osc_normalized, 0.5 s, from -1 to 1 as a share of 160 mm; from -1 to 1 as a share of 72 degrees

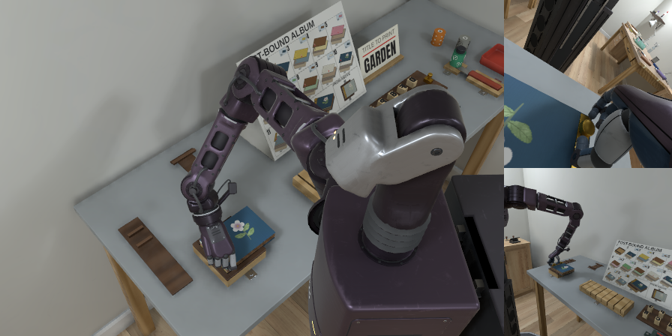R 268 -284 859, 0 0 -100, -42 91 0, 17, tips 14 19 90, 14 60 92, 6 37 62, -8 34 55, -18 33 49. Base. Camera 214 313 1895, -1 -64 -77, -100 2 0

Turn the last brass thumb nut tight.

[-0.004, 0.002, 0.001, -0.001, 0.002, 0.676, 0.73, 0.003, 0.031, -0.003, 0.000, -0.030, 0.000, 0.000, 0.000, 0.000, 0.000, 0.000, 0.000, 0.002, 0.000, 0.007, 0.000, 0.000, 0.000]
